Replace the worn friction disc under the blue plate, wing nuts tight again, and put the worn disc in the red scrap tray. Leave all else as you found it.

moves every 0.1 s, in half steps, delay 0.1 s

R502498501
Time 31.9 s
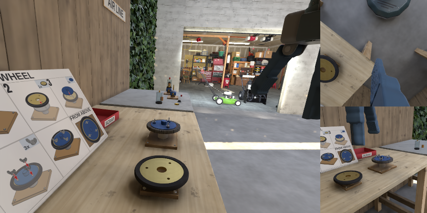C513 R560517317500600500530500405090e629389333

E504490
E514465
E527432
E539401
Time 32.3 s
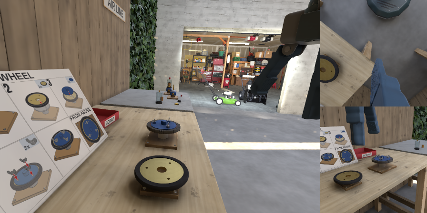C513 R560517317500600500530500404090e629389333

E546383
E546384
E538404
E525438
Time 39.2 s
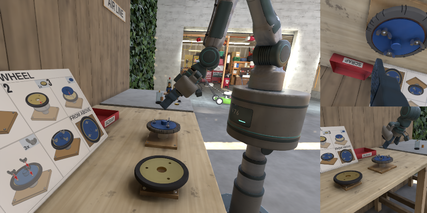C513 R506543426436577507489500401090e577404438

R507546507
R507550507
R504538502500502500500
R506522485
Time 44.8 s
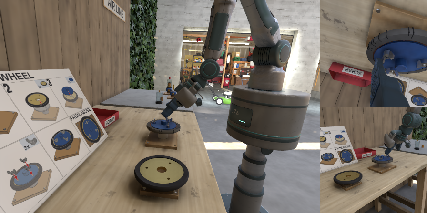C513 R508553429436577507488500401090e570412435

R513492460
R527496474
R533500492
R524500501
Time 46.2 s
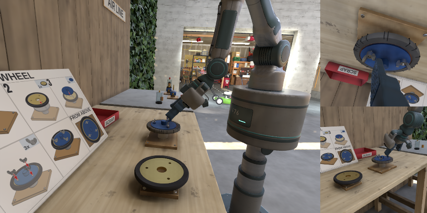C513 R512552422436577508488500401090e574411430

hold
R502480500
R496466499
R476472499
R452492500
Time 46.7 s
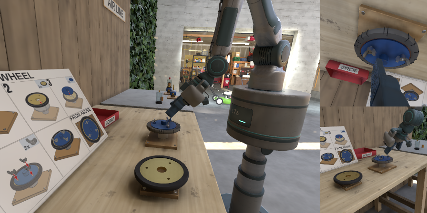C513 R512549421436577508488500401090e576408431

R433502498
R429502497
R437498498
R450498500
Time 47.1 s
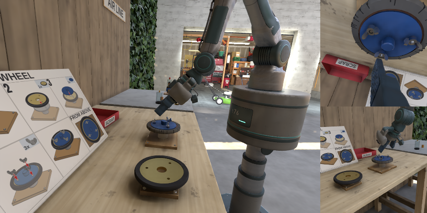C513 R499548420436577508488500401090e572411433

R472498499
R490498501
R500496500500498502500
R502496502
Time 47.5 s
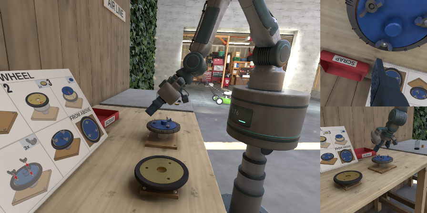C513 R492549420437577508488500401090e569413434

hold
R500500502
R500516502
R500532500
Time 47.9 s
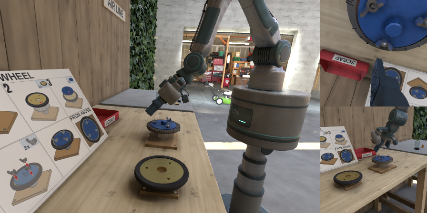C513 R492549420436576507489500401090e569413434

R504526485
R511510471
R519500476
R525498489
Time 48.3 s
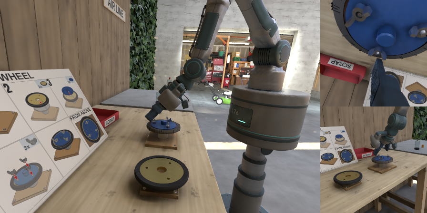C513 R492554417436576507488500401090e567417431

R530498501
R537498506500500498500
R532498518
R520496532
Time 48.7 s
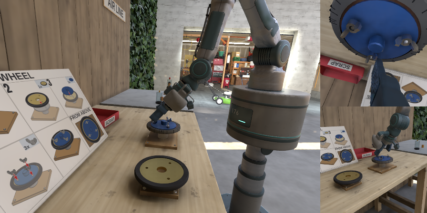C513 R496553416436576508488500401090e569416429

R501498542
R487498542
R471500525
R462500504
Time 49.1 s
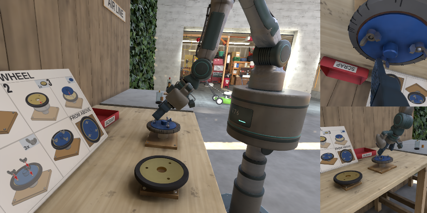C513 R498553422436576507488500401090e568414433

R464500484
R476498467
R501496460
R520496461
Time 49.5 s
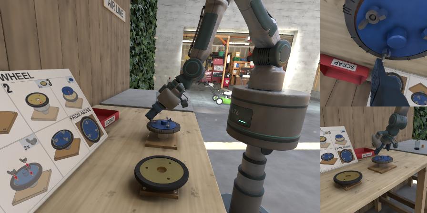C513 R491554420436577508488500401090e566417433

R533496476
R541498493
R538498516
R526498533
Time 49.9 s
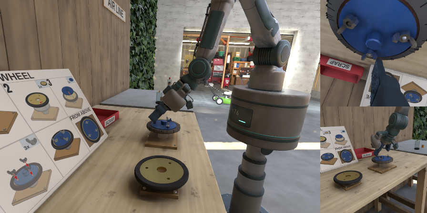C513 R496553415436576508488500401090e569416429

R507496543
R491498543
R476498533
R465500514
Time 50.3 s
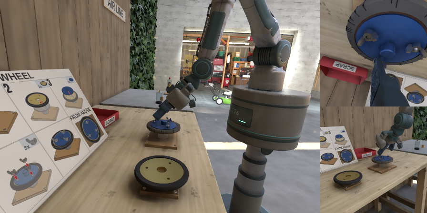C513 R498553422436576507488500401090e569414433

R463500490
R471500473
R491496461
R511494458
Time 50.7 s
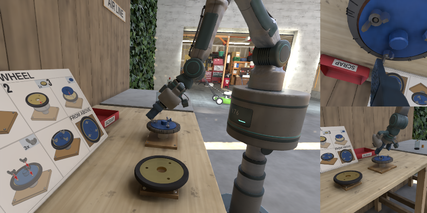C513 R492554421436577508488500401090e566417433

R529496468
R541498485
R539498509
R532498529
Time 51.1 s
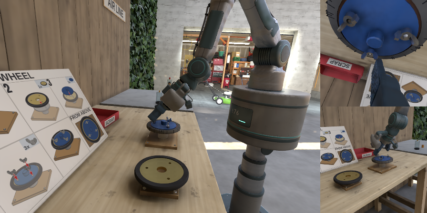C513 R494553415436576508488500401090e569416429

R513496541
R497498545
R480498537
R468500522
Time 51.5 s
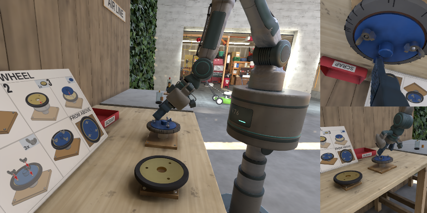C513 R499553421436576507489500401090e569414432

R464500498
R465502480
R484498464
R505496457
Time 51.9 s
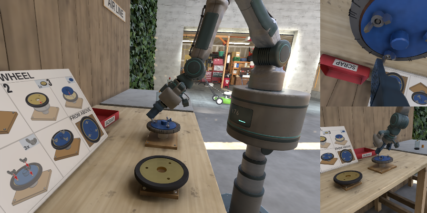C513 R492553422436577507488500401090e566416434

R526494465
R538496479
R541498503
R535498520
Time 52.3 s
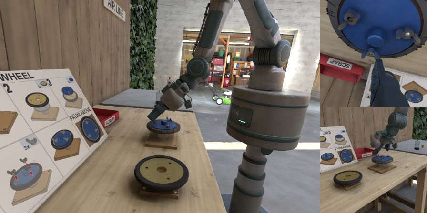C513 R495553415436576508488500401090e569416429

R518496536
R503498544
R486498540
R471500529
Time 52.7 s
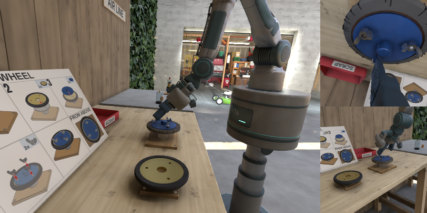C513 R499552420436576507489500401090e569414432

R462500506
R462502486
R478500468
R497496458
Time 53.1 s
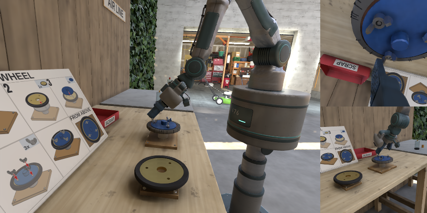C513 R493553423436577507488500401090e566416434

R520494461
R533496472
R540498495
R536496516
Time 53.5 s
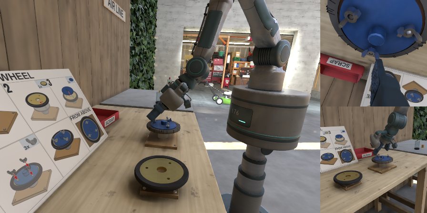C513 R494553415436577508488500401090e569416430

R522496532
R509498539
R501500528
hold
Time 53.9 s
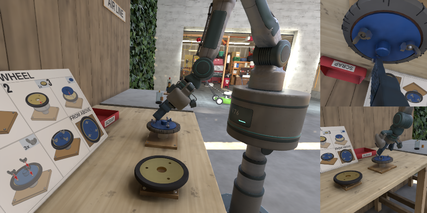C513 R499552419436576507488500401090e570414431

hold
hold
R504478500
R509462493
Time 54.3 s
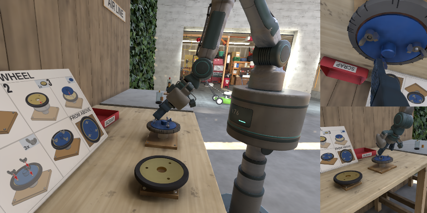C513 R499553421436577507488500401090e569414432

R518470478
R524492463
R525504455
R521504459
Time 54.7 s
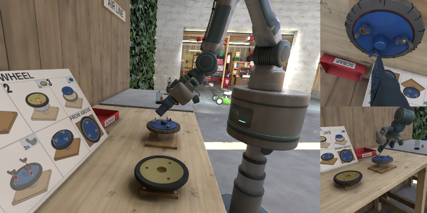C513 R502548416436576507488500401090e574411431

R513500476
hold
hold
hold
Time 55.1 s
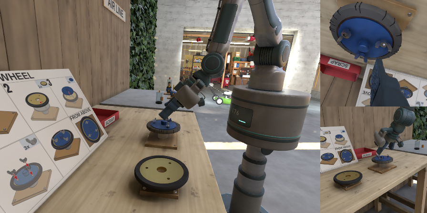C513 R505549410436576508488500401090e576411426

R500512502
R502528500
R504526485
R509512473
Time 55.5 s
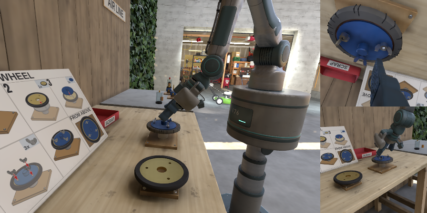C513 R505552410436577508488500401090e574414425

R518502478
R523500491
R530498499
R539500503
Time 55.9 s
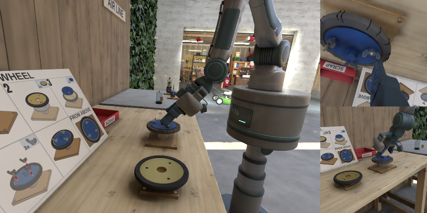C513 R506553406436576508488500401090e575415422

R532498518
R520496534
R501494542
R485494542
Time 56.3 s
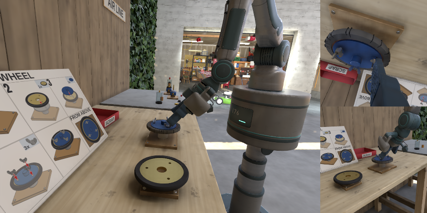C513 R513553408436576507489500401090e577414422

R469494526
R464496506
R468498484
R476500469
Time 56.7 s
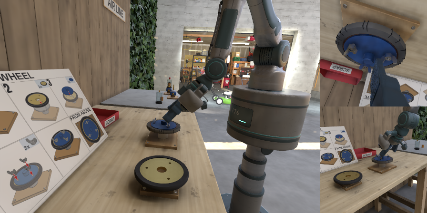C513 R508552414436577507489500401090e574413426

R493502460
R512500462
R531500474
R541500491
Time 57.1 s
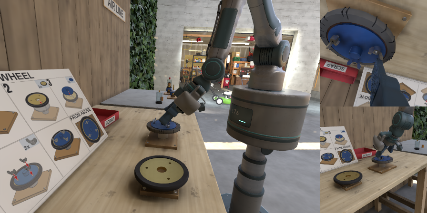C513 R505553408436577508488500401090e575415423

R542500513
R530498531
R509496541
R491494543
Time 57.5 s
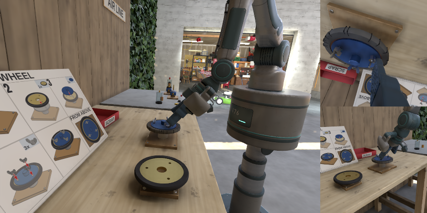C513 R512553407436576508488500401090e577414422

R474494535
R466496516
R465498492
R469500475
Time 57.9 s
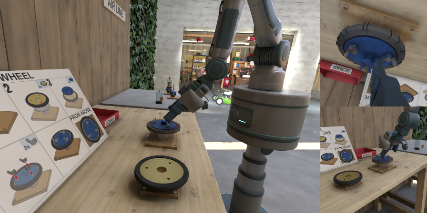C513 R509552414436577507489500401090e574413426

R486500463
R505498459
R525500469
R538500483
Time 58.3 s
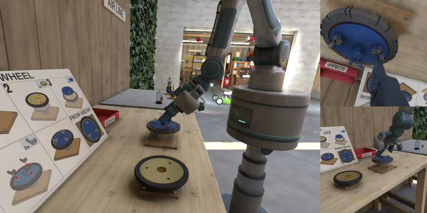C513 R505553407436577508488500401090e574415423

R543500505
R537498524
R517496538
R499494544
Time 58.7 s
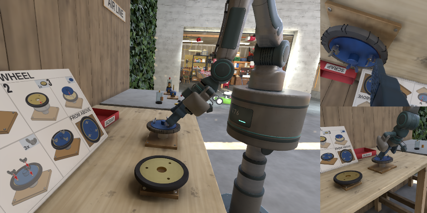C513 R512553407436576508488500401090e577414421

R480494540
R469496526
R464498502
R466498484
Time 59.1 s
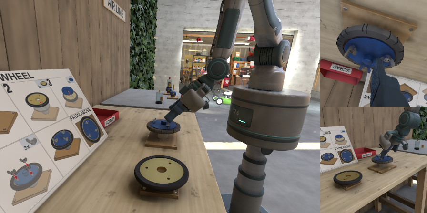C513 R510552413436576507489500401090e575412426

R478500466
R495500458
R516500464
R533500476
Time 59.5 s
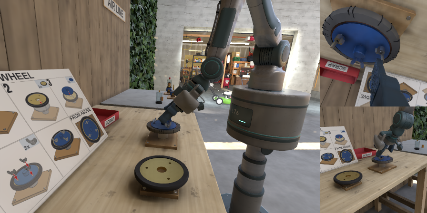C513 R505553409436577508488500401090e574415424

R542500497
R542500513
R526498531
R509494543
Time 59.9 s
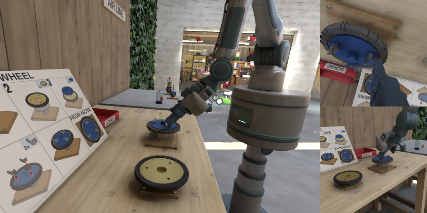C513 R512553406436576508488500401090e577414421

R487494544
R474494535
R465496512
R465498492
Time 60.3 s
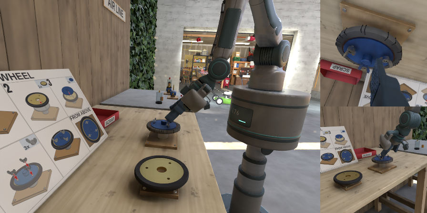C513 R510552414436576507489500401090e575412426

R473500473
R486500461
R508500461
R525500469
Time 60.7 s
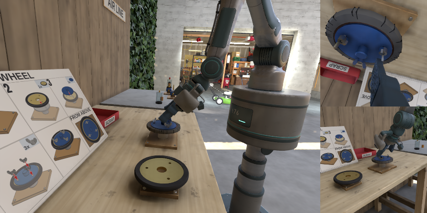C513 R505552409436577508488500401090e574414425

R539502485
R543500505
R529496525
R514494537
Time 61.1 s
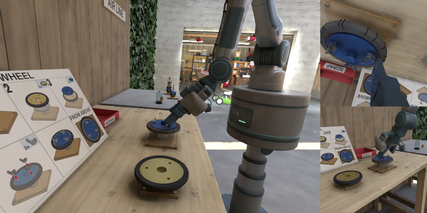C513 R511553406436576508488500401090e577414421

R505496528
hold
hold
hold
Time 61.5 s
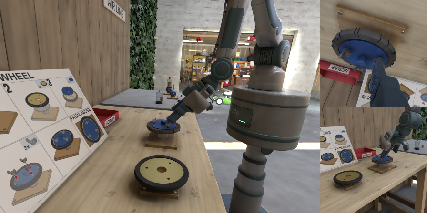C513 R513552410436576507488500401090e577413423

R504480500
R504464496496502498460
R501470490476506487460
R496488486458512475460
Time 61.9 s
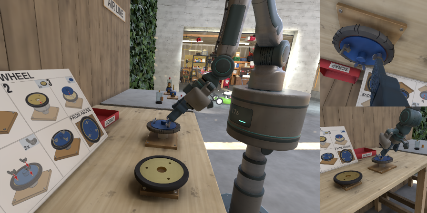C513 R513549409436577507488499401088e579410425

R494498489458514469471
R495502489463512469500
R496500489467512465500
R500502494475516456500
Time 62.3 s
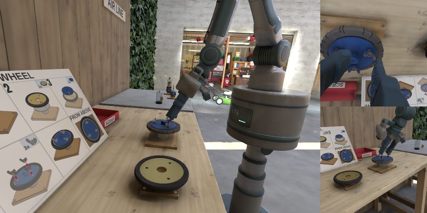C513 R512548406452587489476475406040e577406434

R500502494482516451500
R497502495495514456500
R496500502506512463500
R496502505516512469500
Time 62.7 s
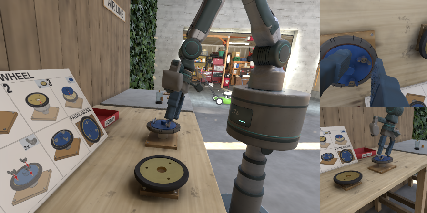C513 R512549404476595480459471413040e572408439

R492502502526514472500
R489502501529512479500
R494498501519506489500
hold
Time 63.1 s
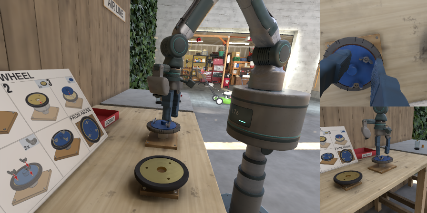C513 R510550404497600495447494416040e567414435

hold
hold
R499518498499508503497
R497538495499514503493
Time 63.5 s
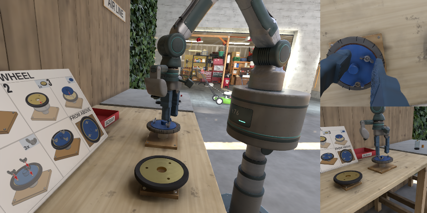C513 R509550404500600500445500416040e567415434

R500536500500510500500
R503522505500504500500
R505508506
hold
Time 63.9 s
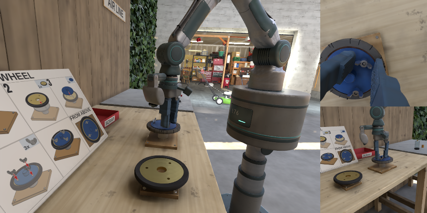C513 R509557404500600500440500420033e564419433

hold
R501496502500500500489
hold
hold
hold
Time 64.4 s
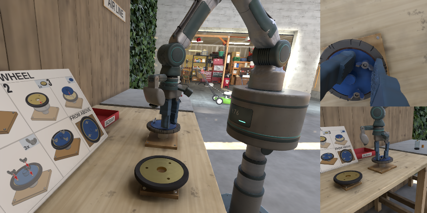C513 R509557404499600500440500420032e564419433

hold
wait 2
R502494503500500500490
R501490502
R501484502
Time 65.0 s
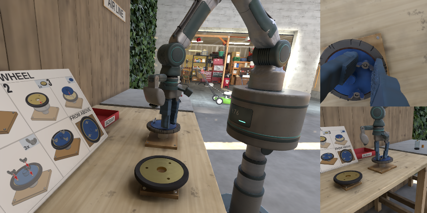C513 R509557404499600500440500420028e564419433

R501476502
R501466502
R501462502
R504474502
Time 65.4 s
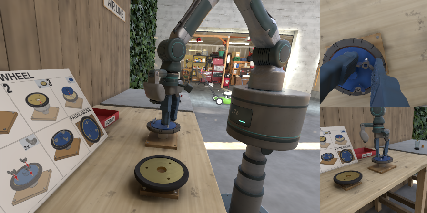C513 R509552404499600500440500420028e566417434

R501488502
hold
hold
R492498536498488501500
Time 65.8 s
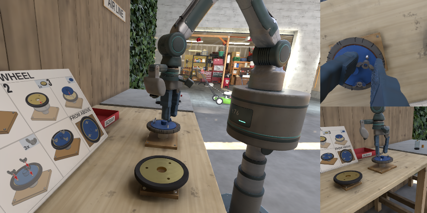C513 R509549404500600500440500420028e567415434

R479498573498476501500
R471496598499470498500
R471498605502468499500
R469498607500466500500
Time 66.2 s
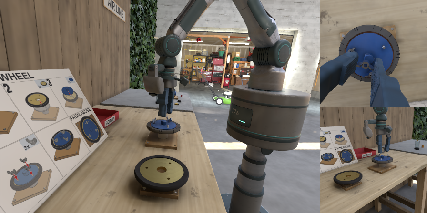C513 R506549414499600499449499414028e565414441

R469500605500466500500
R470514600502466499500
R473538588503466501500
R483570558502476501500
